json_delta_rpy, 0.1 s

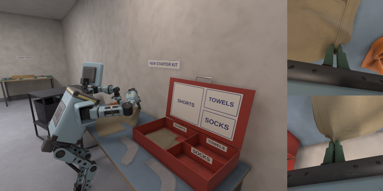R 648 -192 1018, 45 0 -89, -1 100 -1, 3. L 579 179 945, 12 -1 -99, 1 100 0, 10. Base. Camera -247 -1450 1561, 58 77 -26, 80 -60 1

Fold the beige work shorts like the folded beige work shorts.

{"right": {"position": {"x": -11.5, "y": 0.4, "z": 6.4}, "rotation": {"roll": 0.1, "pitch": -0.3, "yaw": -0.1}, "grip": 0.00}, "left": {"position": {"x": -7.4, "y": 0.5, "z": 3.6}, "rotation": {"roll": 0.1, "pitch": -1.0, "yaw": 0.1}, "grip": 0.05}}
